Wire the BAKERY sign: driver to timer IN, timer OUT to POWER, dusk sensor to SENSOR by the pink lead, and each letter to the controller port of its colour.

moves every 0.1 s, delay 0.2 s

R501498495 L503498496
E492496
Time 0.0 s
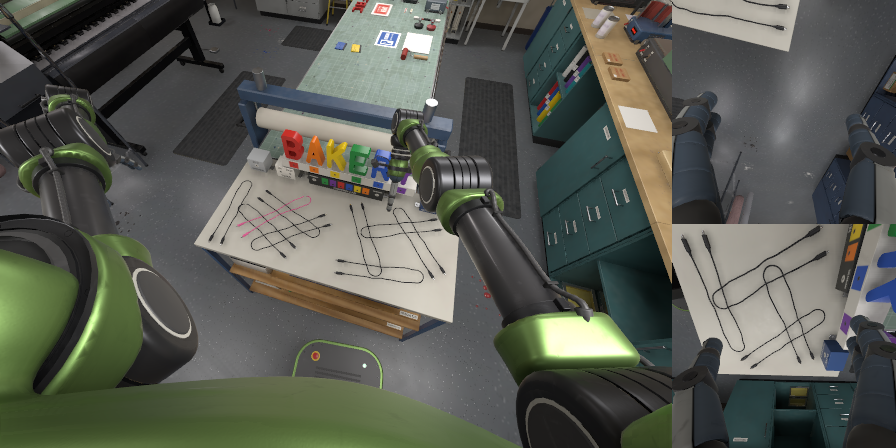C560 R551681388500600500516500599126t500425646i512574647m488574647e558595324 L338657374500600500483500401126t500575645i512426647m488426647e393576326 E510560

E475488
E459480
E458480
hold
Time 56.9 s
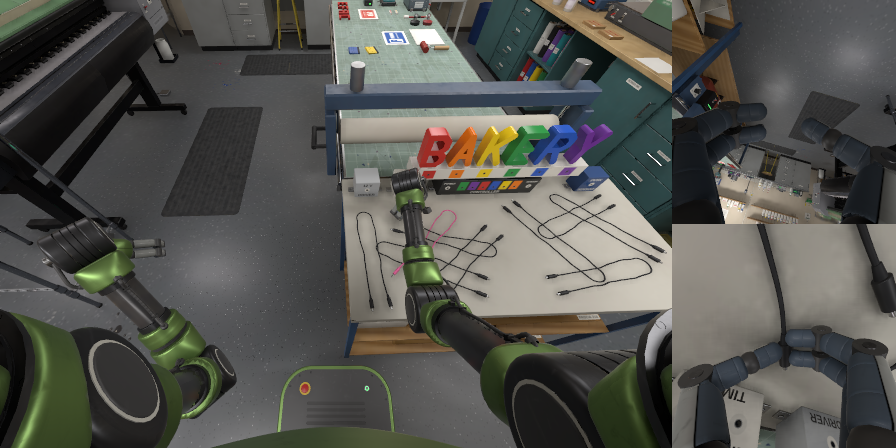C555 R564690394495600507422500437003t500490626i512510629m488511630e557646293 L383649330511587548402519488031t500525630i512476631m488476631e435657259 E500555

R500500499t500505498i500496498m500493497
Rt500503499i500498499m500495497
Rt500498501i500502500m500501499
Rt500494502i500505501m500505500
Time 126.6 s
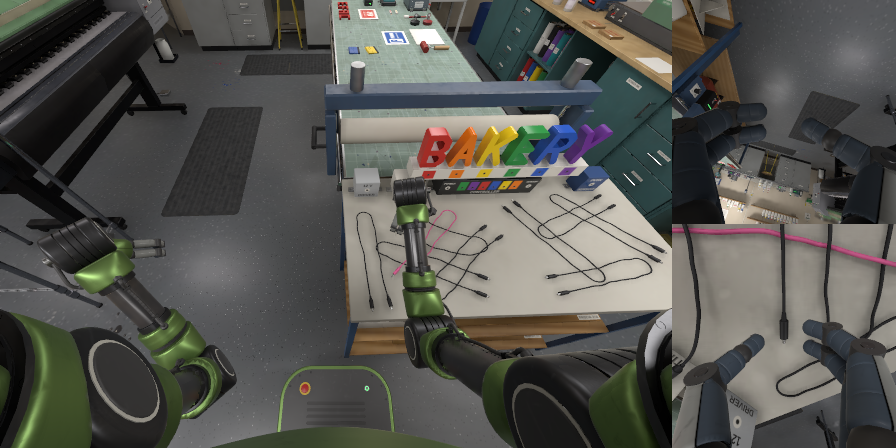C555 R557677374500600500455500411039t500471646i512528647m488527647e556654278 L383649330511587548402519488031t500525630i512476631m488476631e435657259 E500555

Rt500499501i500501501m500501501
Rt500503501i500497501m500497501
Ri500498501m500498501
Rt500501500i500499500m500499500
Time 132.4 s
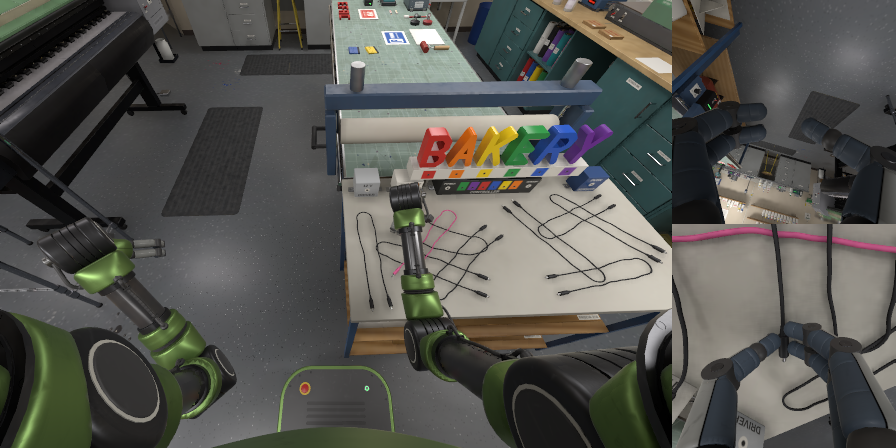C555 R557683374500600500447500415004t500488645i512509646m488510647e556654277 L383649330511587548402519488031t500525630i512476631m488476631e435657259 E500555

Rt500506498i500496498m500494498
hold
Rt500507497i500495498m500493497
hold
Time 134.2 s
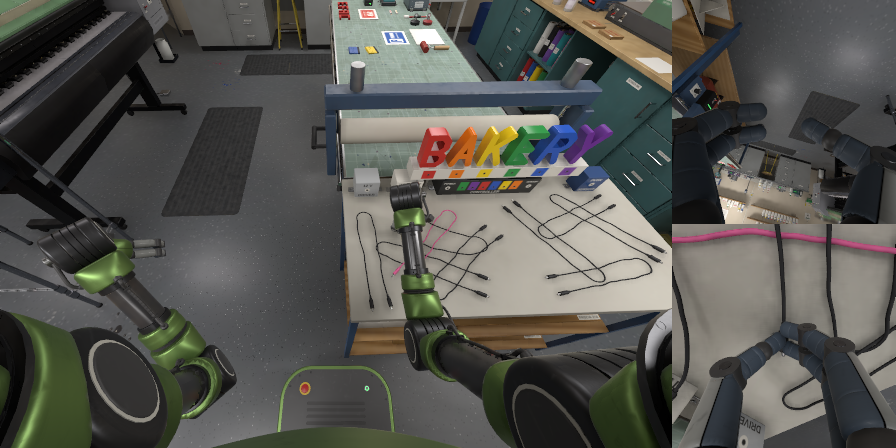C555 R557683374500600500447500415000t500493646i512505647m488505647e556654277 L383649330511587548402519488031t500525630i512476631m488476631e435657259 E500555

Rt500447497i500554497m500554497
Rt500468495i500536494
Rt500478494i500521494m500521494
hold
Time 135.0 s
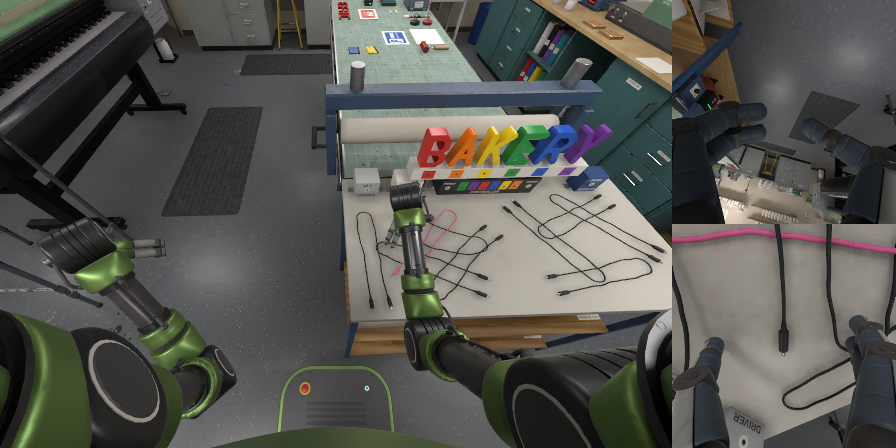C555 R557683374500600500447500415126t500426646i512573647m488573647e556654277 L383649330511587548402519488031t500525630i512476631m488476631e435657259 E500555

Rt500510499i500489499m500489499
Rt500510499i500489499m500490499
Rt500510500i500489500m500489500
Rt500511500i500488500m500488500
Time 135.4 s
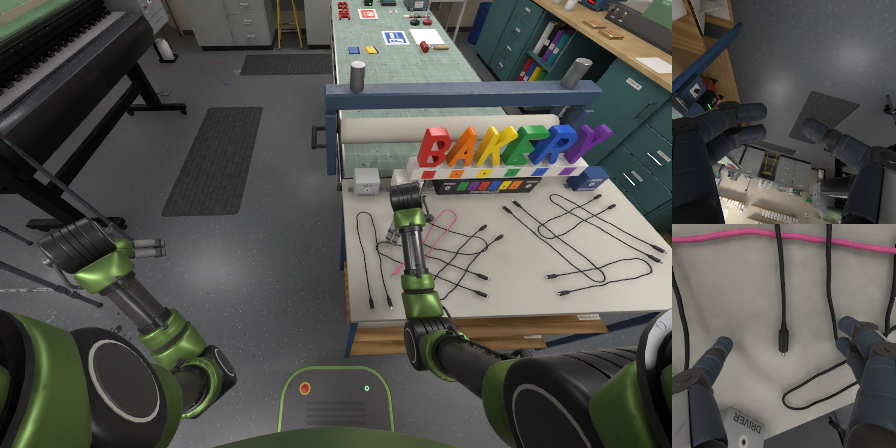C555 R557683374500600500447500415106t500438646i512561647m488561647e556654277 L383649330511587548402519488031t500525630i512476631m488476631e435657259 E500555

Rt500512498i500487496m500488497
Rt500511496i500488493m500488494
Rt500512489i500487486m500487487
Rt500513485i500488487m500488486
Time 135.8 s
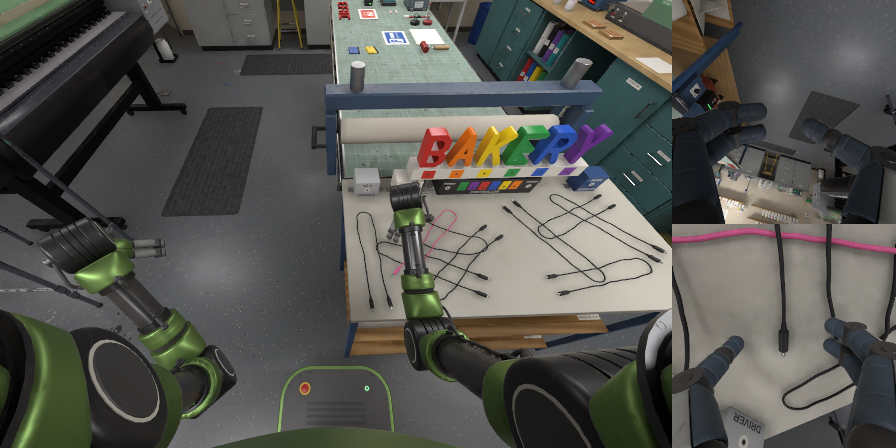C555 R557683374500600500447500415078t500451645i512546646m488547646e556654277 L383649330511587548402519488031t500525630i512476631m488476631e435657259 E500555

Rt500512488i500489491m500489490
Rt500511493i500490496m500490495
Rt500510498i500489499m500490499
Rt500512500i500493500m500489500
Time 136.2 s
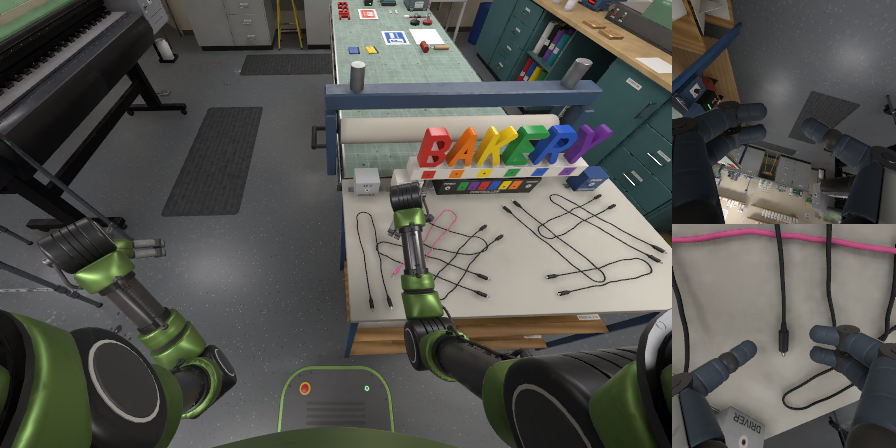C555 R557683374500600500447500415049t500465634i512531632m488532633e556654277 L383649330511587548402519488031t500525630i512476631m488476631e435657259 E500555

Rt500503499i500499500m500498500
Rt500501500i500499500m500499500
Rt500501500m500499500
Rt500505499i500497499m500497499
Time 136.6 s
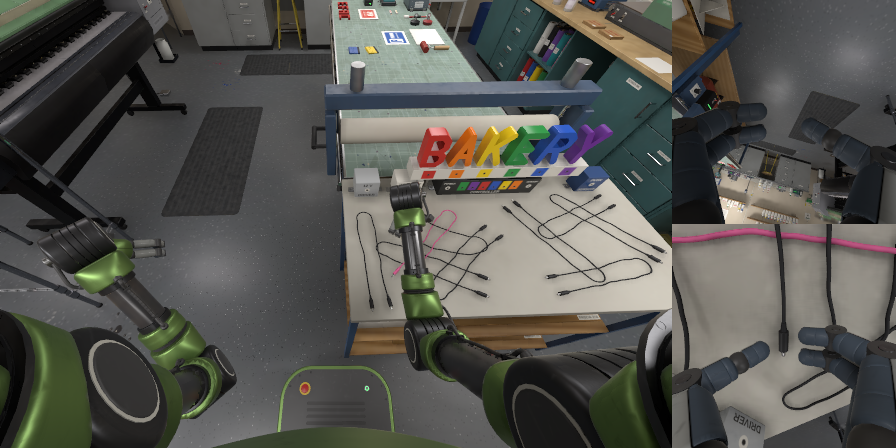C555 R557683374500600500447500415025t500479630i512521631m488520631e556654277 L383649330511587548402519488031t500525630i512476631m488476631e435657259 E500555

Rt500501500i500499500m500499500
Rt500501500i500499500m500499500
Rt500502499i500498500m500498500
Rt500500501i500500501m500500501
Rt500502499i500499499m500499499
R500501499501501501500t500500501i500500501m500499500
R500505500503505503500t500502499i500498499m500498499
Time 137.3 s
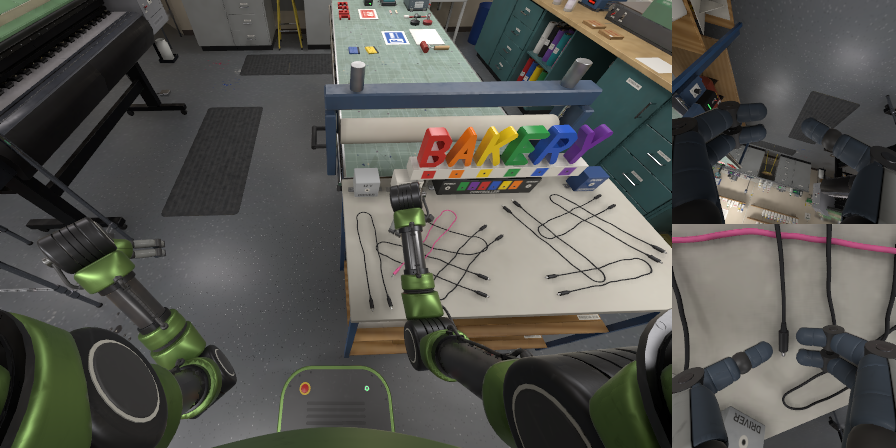C555 R557683374500600500447500415021t500481629i512519631m488519631e556654277 L383649330511587548402519488031t500525630i512476631m488476631e435657259 E500555

R500510500504509506500t500502499
R500514500505509506500t500500501i500499500m500500501
R500516500504507505500t500499501m500500501
R500515499
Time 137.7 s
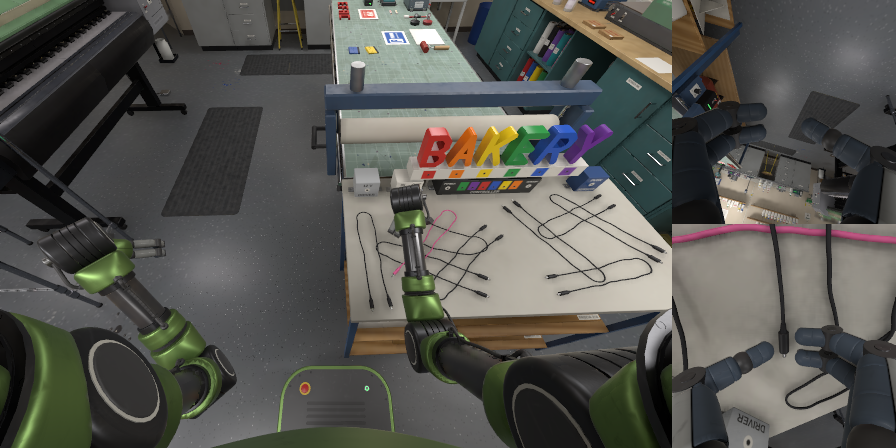C555 R557684374498600502444500417018t500482629i512518630m488517630e557654276 L383649330511587548402519488031t500525630i512476631m488476631e435657259 E500555

R500512499
R500507499501501501500
hold
hold
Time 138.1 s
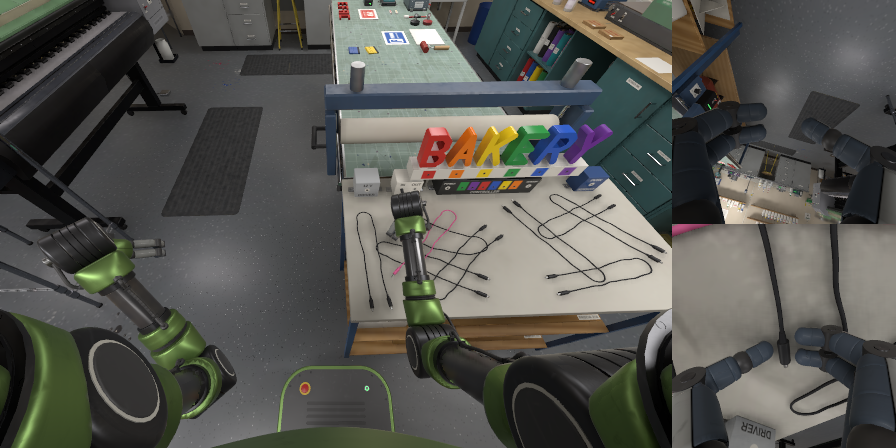C555 R557689374493600505439500421019t500481630i512518630m488517631e557655274 L383649330511587548402519488031t500525630i512476631m488476631e435657259 E500555

Rt500505500i500495500m500495500
hold
R501501499499500500500i500495500m500495499
Rt500504500i500495500m500494499
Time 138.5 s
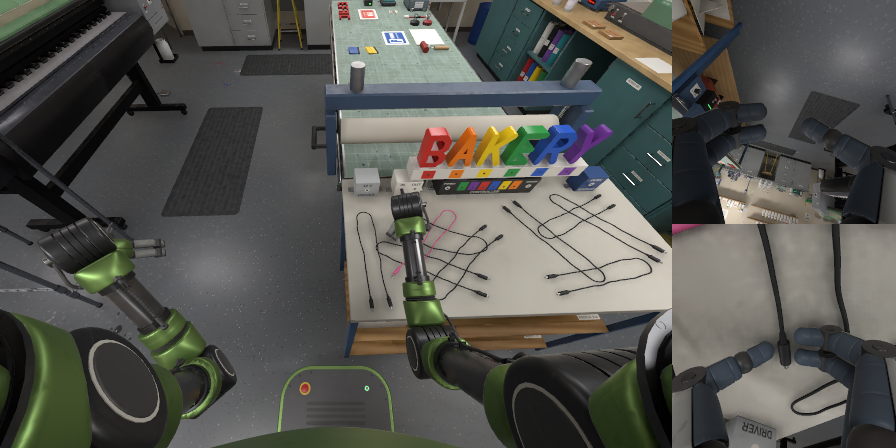C555 R557690374493600506438501421015t500484629i512516631m488515631e557655273 L383649330511587548402519488031t500525630i512476631m488476631e435657259 E500555

Rt500504501i500495500m500495500
Rt500499501i500495500m500501500
Rt500499500i500500499m500499500
Rt500503498i500498498m500497498
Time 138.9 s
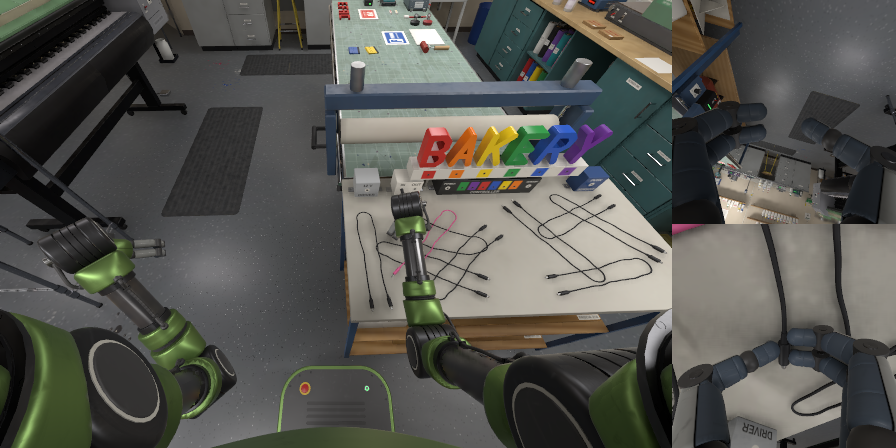C555 R557690374493600506438500421006t500488629i512511631m488511631e557655274 L383649330511587548402519488031t500525630i512476631m488476631e435657259 E500555

hold
Ri500498499
hold
hold
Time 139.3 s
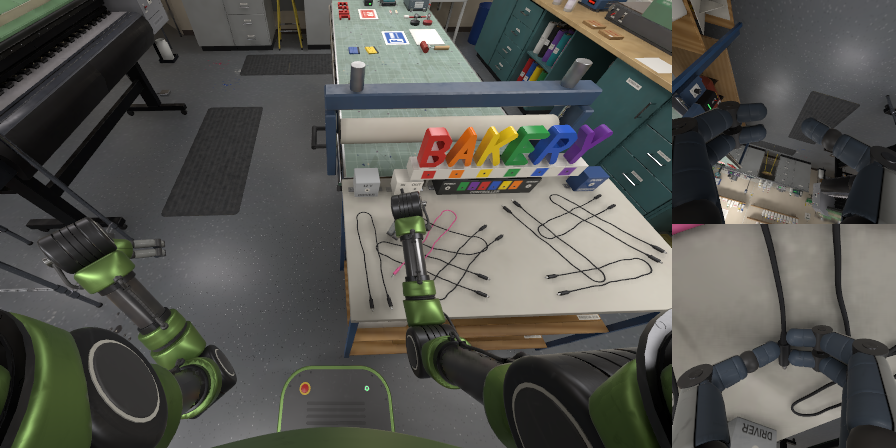C555 R557690374493600505438500421006t500488629i512511630m488511631e557655274 L383649330511587548402519488031t500525630i512476631m488476631e435657259 E500555

hold
R500500499
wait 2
Rt500505498i500496499m500495498
Rt500511493i500491496m500490495
Rt500518487i500485492m500485491
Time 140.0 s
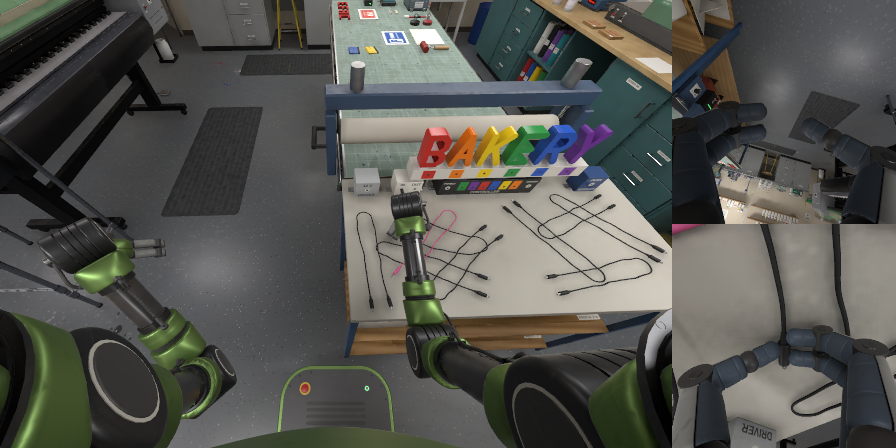C555 R557690374493600505438500421006t500488629i512511630m488511631e557655274 L383649330511587548402519488031t500525630i512476631m488476631e435657259 E500555

Rt500521483i500483489m500482489
Rt500518486i500485490m500483490
Rt500514490i500486492m500485491
hold
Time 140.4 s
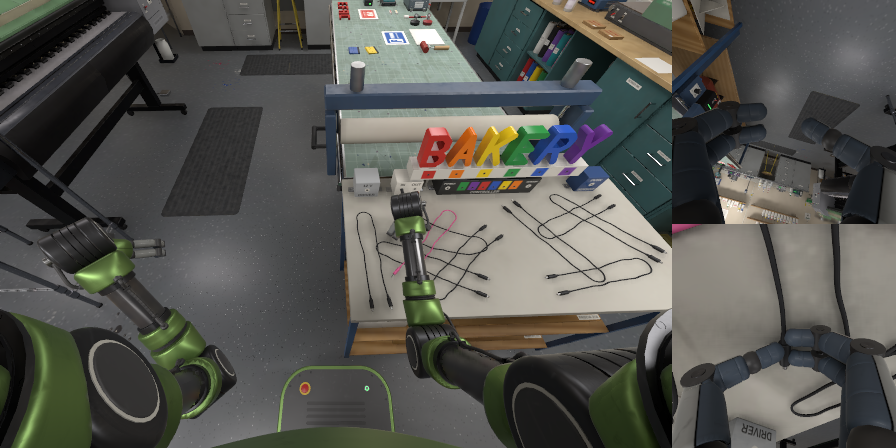C555 R557690374493600505438500421001t500492626i512509630m488510631e557655274 L383649330511587548402519488031t500525630i512476631m488476631e435657259 E500555

Rt500514491i500487492
Rt500512492i500489493m500487492
Rt500510495i500490495m500489494
Rt500507497i500492496m500491495
Rt500505498i500494497m500493496
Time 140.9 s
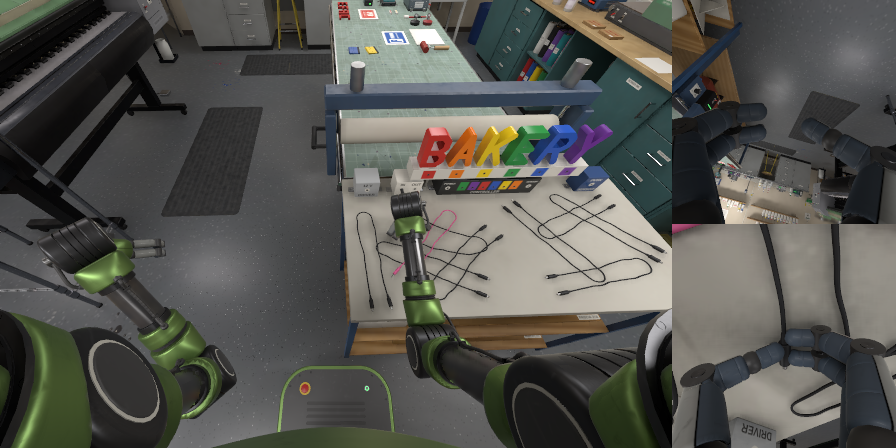C555 R557690374493600505438500421001t500491626i512510630m488510631e557655274 L383649330511587548402519488031t500525630i512476631m488476631e435657259 E500555

Rt500503499i500496498m500495497
Rt500501500i500498499m500497498
hold
Rt500502500
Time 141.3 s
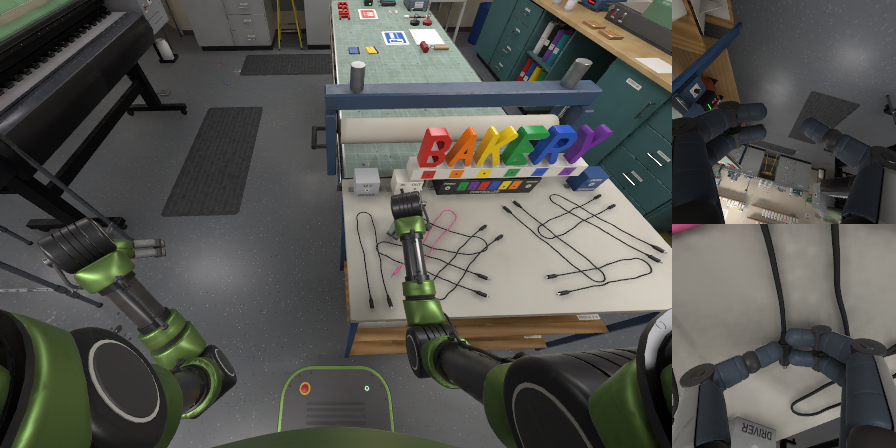C555 R557690374493600505438500421003t500490627i512510631m488511631e557655274 L383649330511587548402519488031t500525630i512476631m488476631e435657259 E500555

hold
hold
R501500499
R500499499
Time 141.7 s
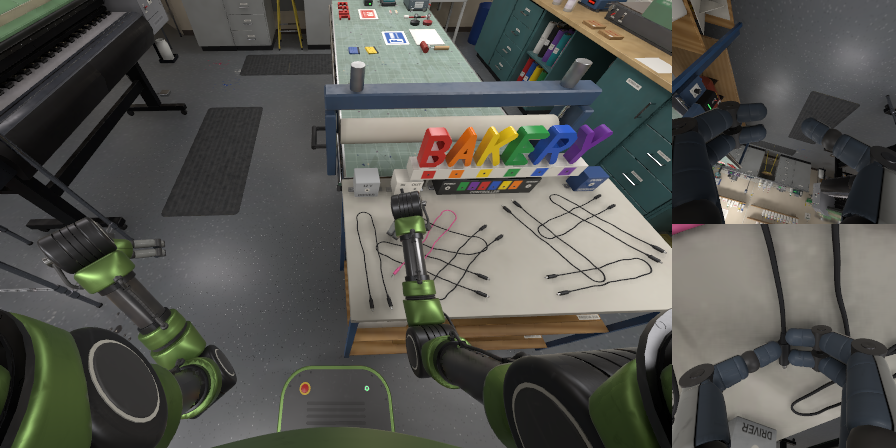C555 R557690374493600505438500421004t500489628i512510631m488511631e557655274 L383649330511587548402519488031t500525630i512476631m488476631e435657259 E500555

hold
hold
hold
hold
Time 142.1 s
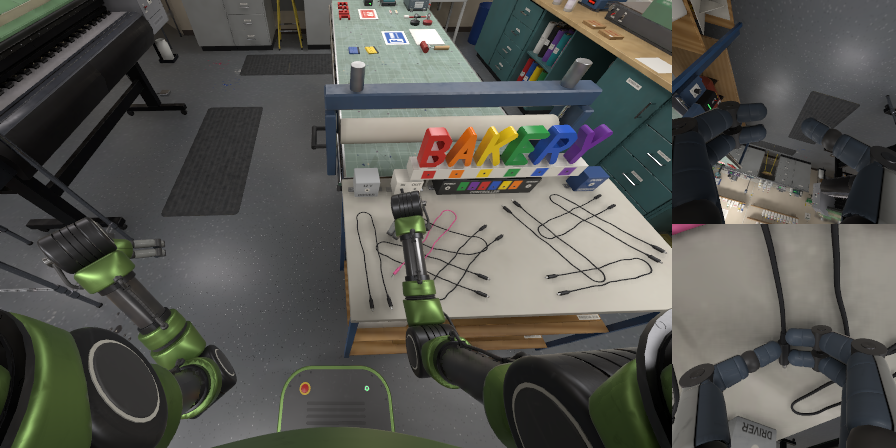C555 R557689374493600505438500421004t500489629i512510631m488511631e557655274 L383649330511587548402519488031t500525630i512476631m488476631e435657259 E500555

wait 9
Rt500502499i500498499
Rt500499500i500501499m500500499
Rt500496501i500504500m500504500
Rt500495501i500505500m500505500
Rt500495500
Rt500497500
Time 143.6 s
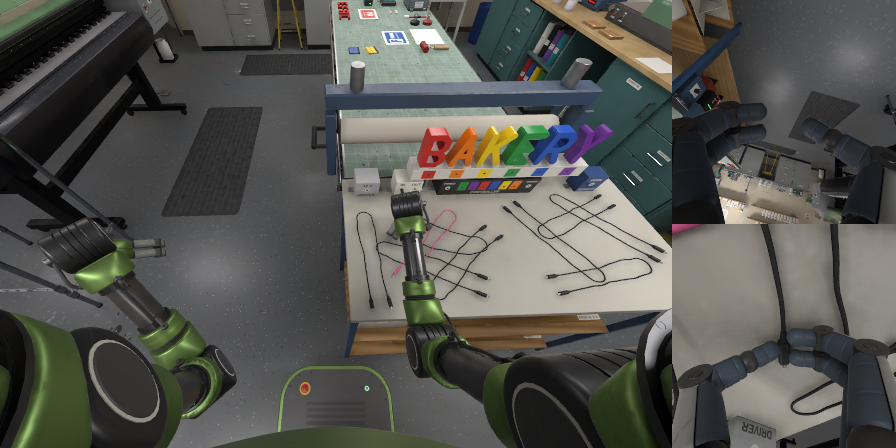C555 R557689374493600505438500421008t500487629i512512630m488512630e557655274 L383649330511587548402519488031t500525630i512476631m488476631e435657259 E500555

R501499499t500499500
hold
Rt500505500i500495500m500495500
hold
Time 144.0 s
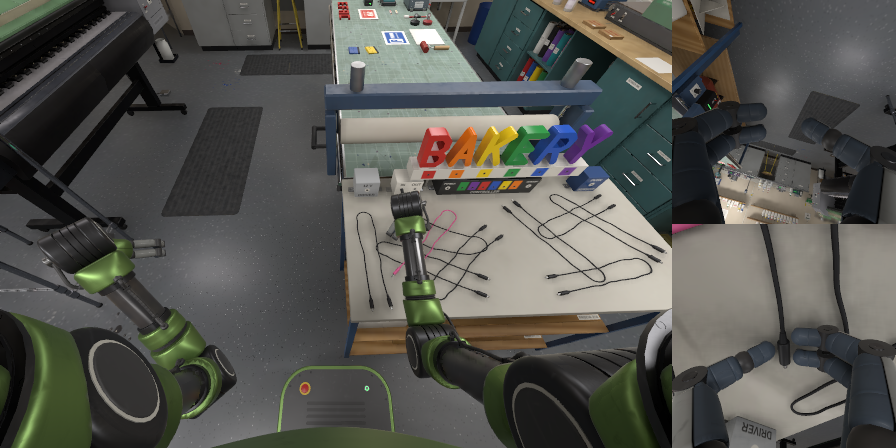C555 R557689374493600505438500421015t500483629i512515631m488515631e557655274 L383649330511587548402519488031t500525630i512476631m488476631e435657259 E500555

Rt500505500i500495500m500495500
Rt500505500i500495500m500495500
Rt500499500i500495500m500500499
Rt500501499i500499499m500499499
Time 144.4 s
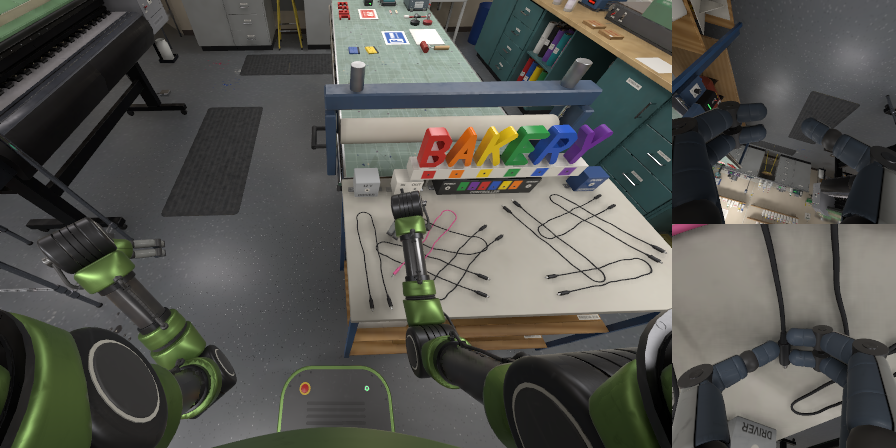C555 R557689374493600505438500421006t500488630i512511631m488511631e557655274 L383649330511587548402519488031t500525630i512476631m488476631e435657259 E500555

Rt500504498i500497498m500497498
hold
hold
hold
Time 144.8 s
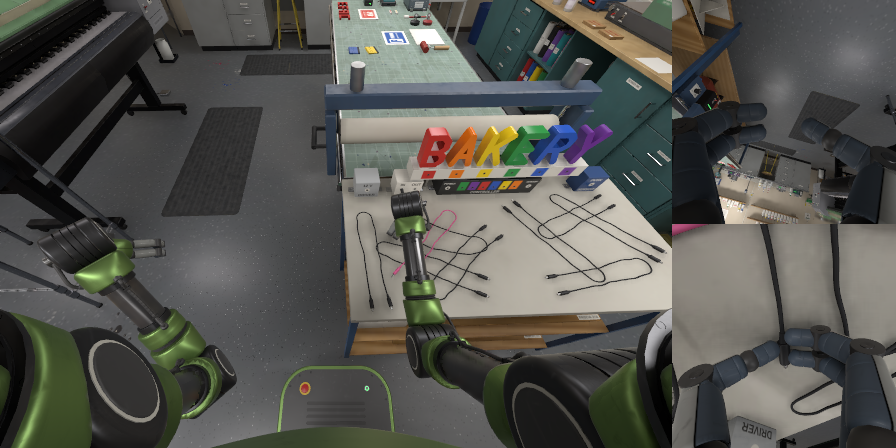C555 R557689374493600505438500421005t500488630i512509631m488511631e557655274 L383649330511587548402519488031t500525630i512476631m488476631e435657259 E500555

hold
hold
Rt500504498m500496499
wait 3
Rm500496498
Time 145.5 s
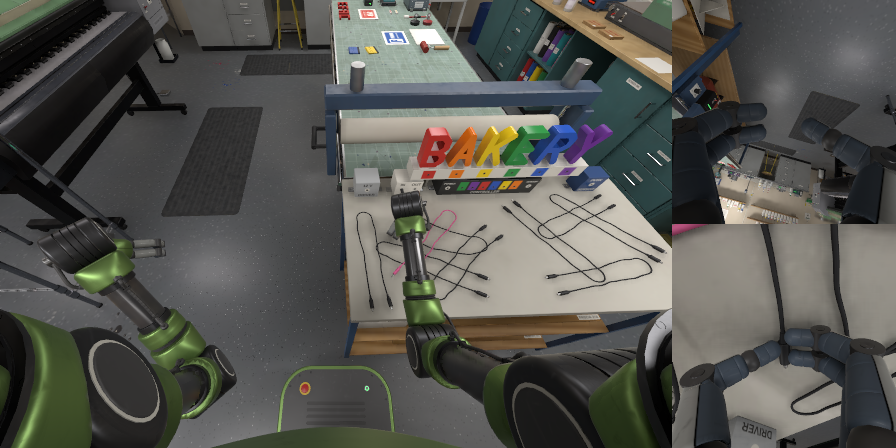C555 R557689374493600505438500421005t500488630i512509631m488511631e557655274 L383649330511587548402519488031t500525630i512476631m488476631e435657259 E500555

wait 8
Rt500505497i500496498m500495498
hold
Rt500506496m500495497
hold
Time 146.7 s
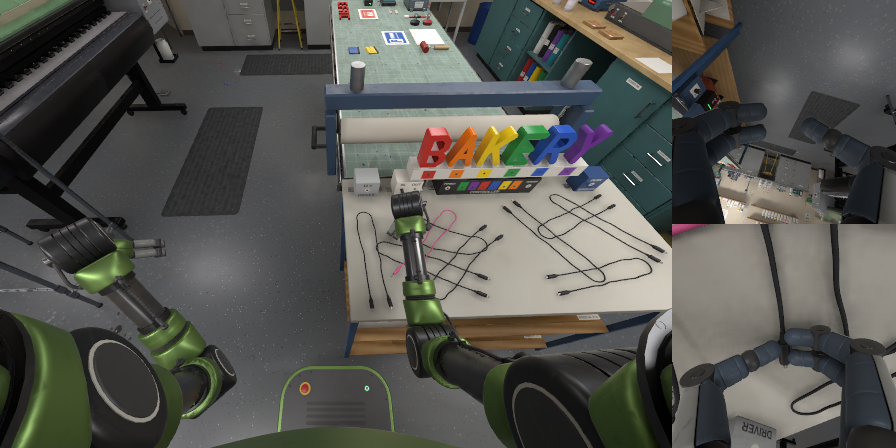C555 R557689374493600505438500421004t500488630i512509631m488511631e557655274 L383649330511587548402519488031t500525630i512476631m488476631e435657259 E500555

Rt500507496i500495497m500494497
hold
hold
Rt500504498i500496498m500495498
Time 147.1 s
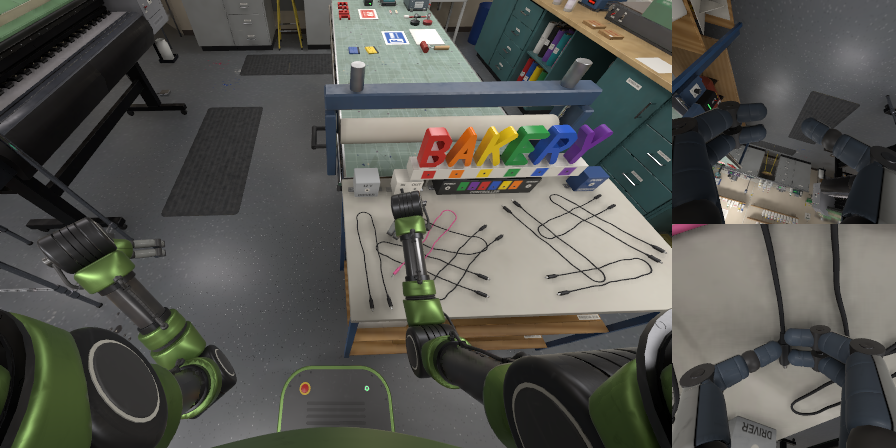C555 R557689374493600505438500421004t500489629i512509631m488510631e557655274 L383649330511587548402519488031t500525630i512476631m488476631e435657259 E500555

Rt500503499i500497499m500496498
hold
hold
hold
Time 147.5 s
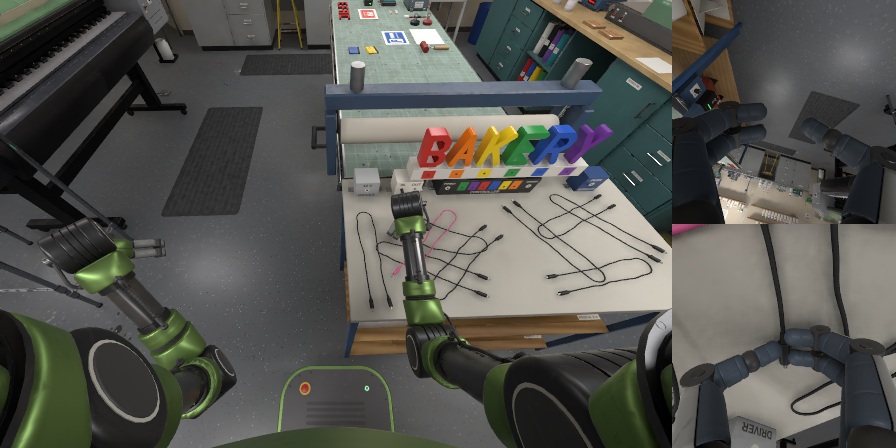C555 R557689374493600505438500421004t500489629i512509631m488510631e557655274 L383649330511587548402519488031t500525630i512476631m488476631e435657259 E500555

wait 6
R500499499
hold
hold
hold
R501499499
hold
hold
hold
hold
hold
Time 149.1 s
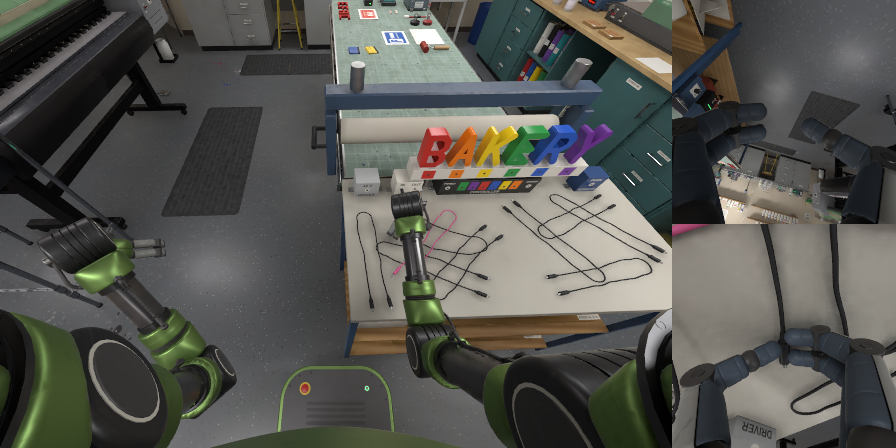C555 R557689374493600505438500421004t500489629i512509631m488510631e557655274 L383649330511587548402519488031t500525630i512476631m488476631e435657259 E500555

hold
hold
hold
R500498499
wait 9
R501499499
hold
hold
hold
hold
hold
R500498500
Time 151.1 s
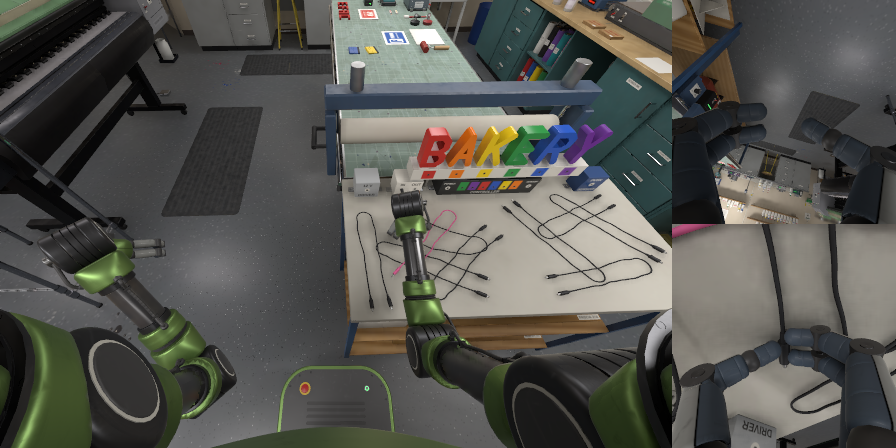C555 R557689374493600505438500421004t500489629i512509631m488510631e557655274 L383649330511587548402519488031t500525630i512476631m488476631e435657259 E500555

hold
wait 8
R501501499
R501503499
R501505498
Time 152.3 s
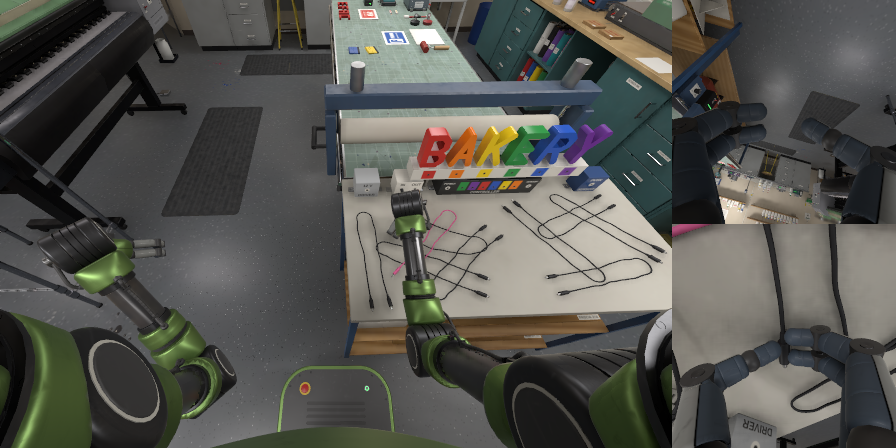C555 R557688374493600505438500421004t500489629i512509631m488510631e557655274 L383649330511587548402519488031t500525630i512476631m488476631e435657259 E500555

R501506498
hold
R500504498
hold
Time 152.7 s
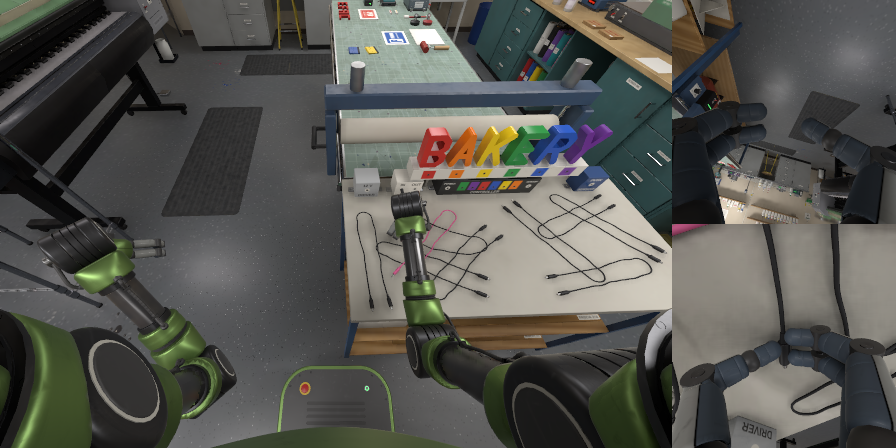C555 R557689374493600505438500421004t500489629i512509631m488510631e557655274 L383649330511587548402519488031t500525630i512476631m488476631e435657259 E500555

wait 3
Rt500505498i500497498
hold
Rt500506497i500496498m500495498
hold
Rt500507497i500495498m500494497
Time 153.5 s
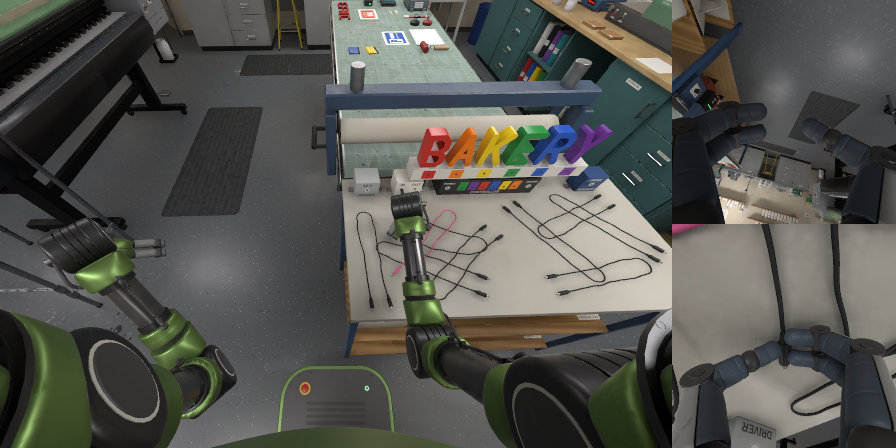C555 R557690374493600506438500421004t500489629i512509630m488510631e557655274 L383649330511587548402519488031t500525630i512476631m488476631e435657259 E500555

hold
Rt500508496i500494497m500493497
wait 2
Rt500509495i500493497m500492496
hold
Rt500510494i500492496m500491495
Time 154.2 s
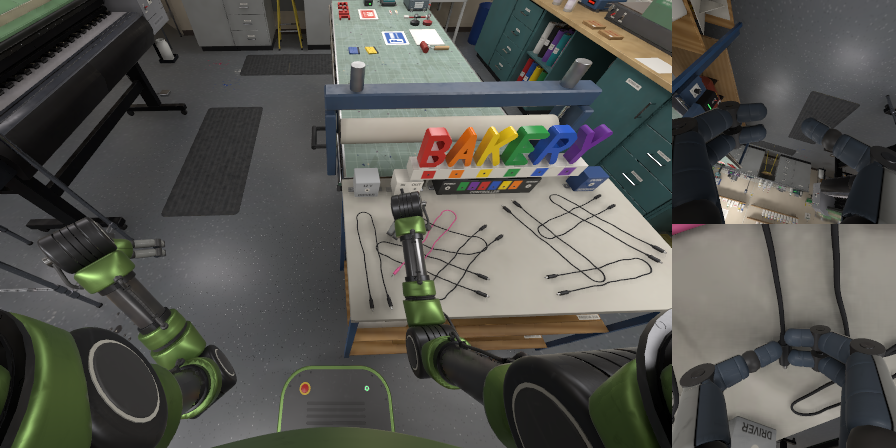C555 R557690374493600506438500421003t500489628i512509630m488510631e557655274 L383649330511587548402519488031t500525630i512476631m488476631e435657259 E500555

Rt500508496i500494497m500492496
Rt500505498i500496498m500494497
Rt500503500i500498499m500496499
hold
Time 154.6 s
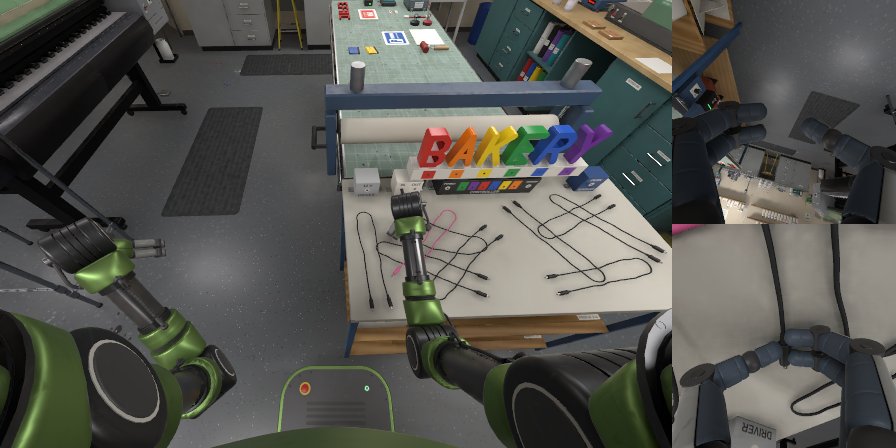C555 R557690374493600506438500421003t500490628i512509630m488510631e557655274 L383649330511587548402519488031t500525630i512476631m488476631e435657259 E500555

hold
hold
hold
hold
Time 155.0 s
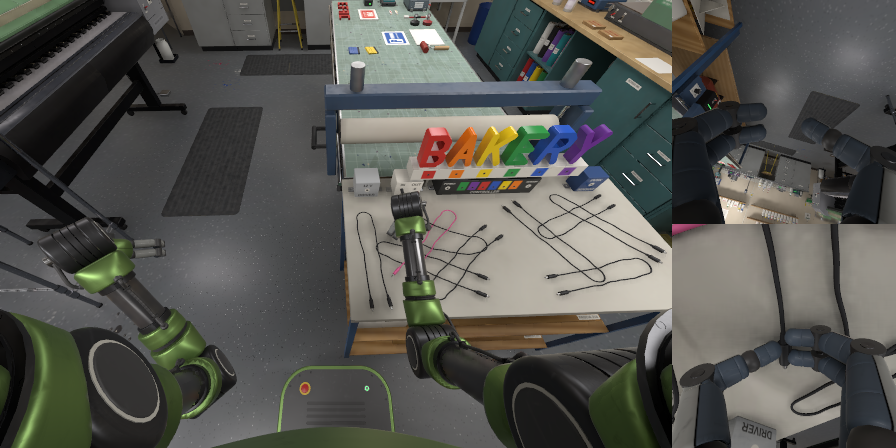C555 R557689374493600506438500421004t500489629i512509630m488510631e557655274 L383649330511587548402519488031t500525630i512476631m488476631e435657259 E500555

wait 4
R501500499
R501498499m500497498
Rt500501499i500500499m500499498
Rt500496500i500504500m500504499
Rt500493500i500507500m500506499
R500499499t500493500i500507500m500507500
Rm500504500
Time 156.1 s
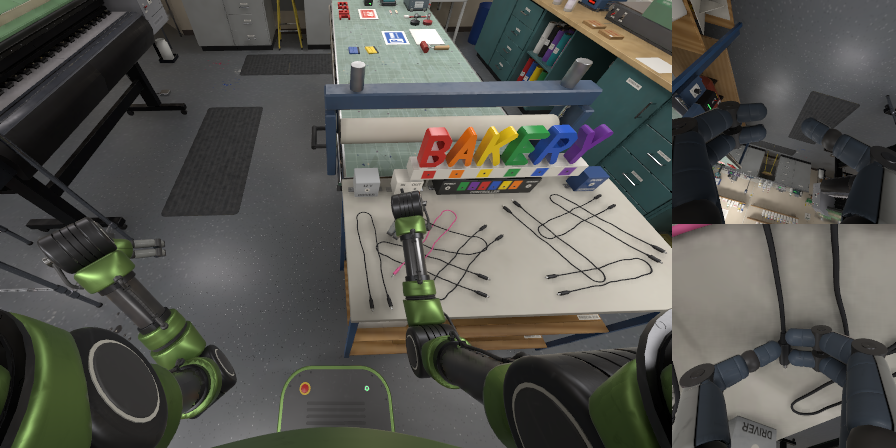C555 R557689374493600505438500421006t500488629i512511630m488511630e557655274 L383649330511587548402519488031t500525630i512476631m488476631e435657259 E500555

hold
hold
hold
R501498499
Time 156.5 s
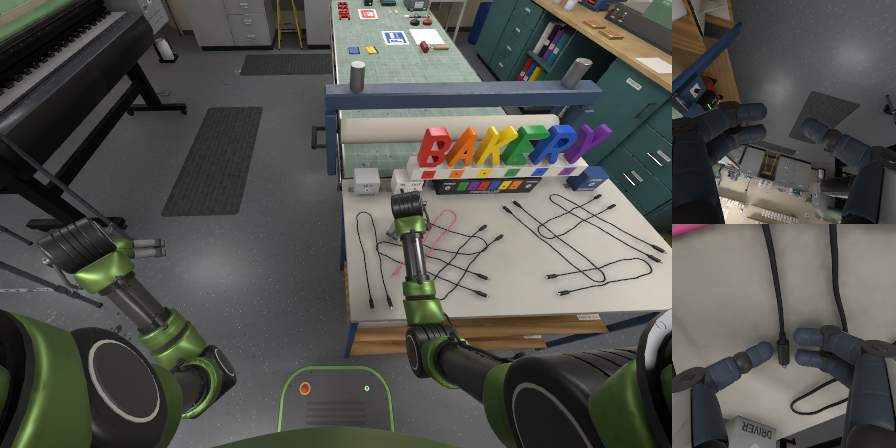C555 R557689374493600505438500421019t500481629i512517630m488517630e557655274 L383649330511587548402519488031t500525630i512476631m488476631e435657259 E500555

R501497499
hold
hold
hold
hold
